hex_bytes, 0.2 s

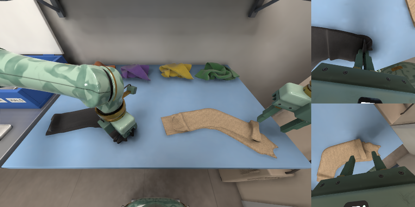R 363 284 159, 0 100 1, 82 1 -58, 50. L -107 345 157, 2 100 -2, 77 -2 -64, 6. Base. Head 0 50. Camera 1168, 0 77 64, 100 0 0

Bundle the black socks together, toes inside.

8008008008008008008AF8057A0792709802802F42800800800800800
